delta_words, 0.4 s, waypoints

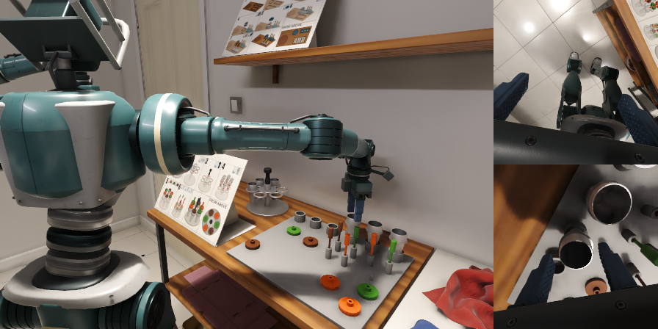R 339 398 808, 0 100 0, -2 0 -100, 54. L -528 122 908, 0 100 0, 100 0 -8, 110. Base. Camera 511, 0 28 96, 100 1 0

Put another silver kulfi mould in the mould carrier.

R down 15 L right 0
